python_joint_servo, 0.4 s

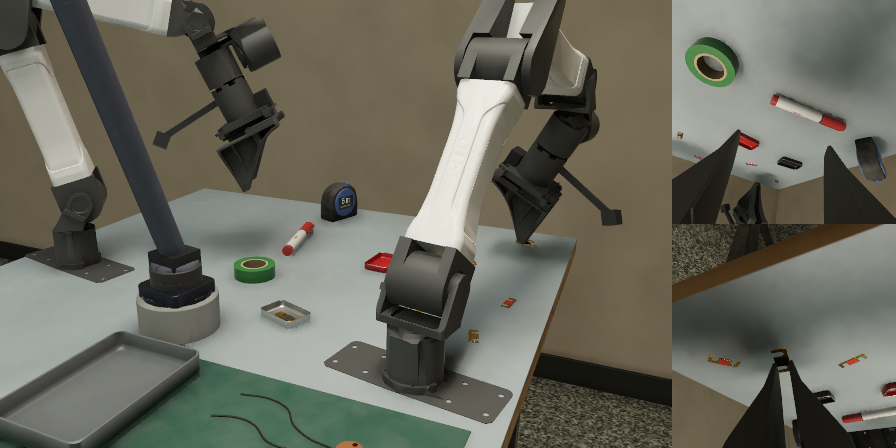R joints -2 36 77 66 61 -92, 492 -269 834, 3 48 -88, -100 -1 -4, 11. L joints 42 -15 118 51 83 -11, 253 110 925, 24 -37 -90, 82 57 -2, 75. Camera -491 -579 1173, 78 54 -31, 57 -82 0
right.servo_j([-0.028, 0.631, 1.336, 1.157, 1.071, -1.613])
right.gripper.move(0.011)
left.servo_j([0.737, -0.263, 2.059, 0.899, 1.454, -0.198])
left.gripper.move(0.075)

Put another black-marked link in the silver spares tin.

right.servo_j([0.124, 0.401, 1.583, 1.117, 1.095, -1.474])
right.gripper.move(0.008)
